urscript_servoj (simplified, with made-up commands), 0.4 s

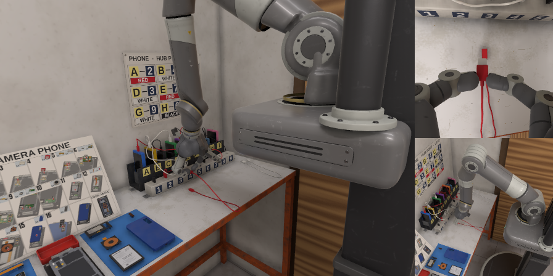R joints -14 48 -16 128 8 -14 98, 535 -60 883, 32 -19 -93, -8 -98 18, 9, tips 0 -19 158, 30 126 155, 0 13 160, -30 120 161. Torso joints 905. Base. Camera -153 535 1267, 68 -68 -27, -72 -70 -4
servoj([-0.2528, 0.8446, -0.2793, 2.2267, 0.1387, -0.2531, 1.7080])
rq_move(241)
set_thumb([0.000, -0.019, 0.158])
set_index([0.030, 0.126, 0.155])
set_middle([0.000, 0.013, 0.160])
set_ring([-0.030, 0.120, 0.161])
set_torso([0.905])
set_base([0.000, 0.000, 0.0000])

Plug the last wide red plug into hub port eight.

servoj([-0.2083, 0.6915, -0.2688, 2.2777, -0.0800, -0.1336, 1.5089])
rq_move(255)
set_thumb([0.000, -0.012, 0.154])
set_index([0.030, 0.126, 0.156])
set_middle([0.000, 0.002, 0.154])
set_ring([-0.030, 0.121, 0.161])
